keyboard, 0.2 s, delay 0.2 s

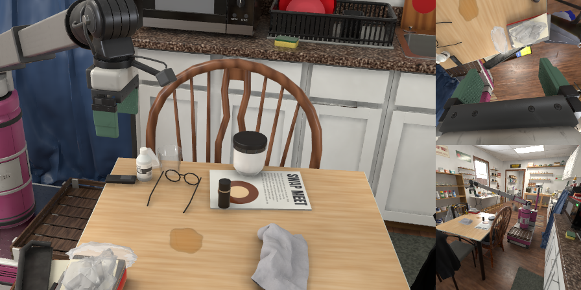R -168 394 860, 0 100 0, -19 0 -98, 94. Camera 1533, 2 46 89, 100 -3 0

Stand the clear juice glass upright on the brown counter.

> d4 f18 w10
